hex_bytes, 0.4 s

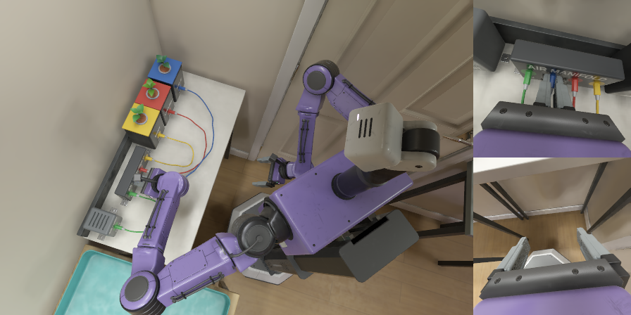R 187 1147 339, -66 74 15, 22 0 98, 94. L -264 1059 266, -69 69 21, 30 0 96, 12. Base. Camera 1967, 8 94 33, 100 -8 0

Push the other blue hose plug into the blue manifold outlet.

80080080080080080000078B7FA75F7F18087F5BD3800800800
